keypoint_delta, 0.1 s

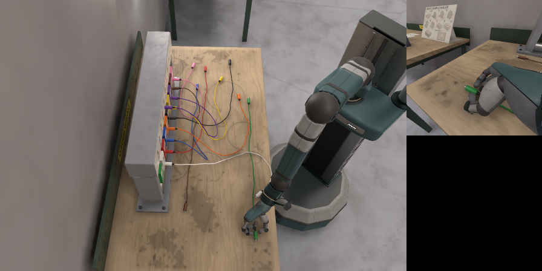R 205 1336 401, 10 77 -62, -99 0 -17, 10, tips 17 29 106, 17 65 108, 6 44 74. Base. Camera 1340, 0 84 54, 100 0 0

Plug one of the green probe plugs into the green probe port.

R499506500496500499505500500t500502500i501494500m500500500 B500500500
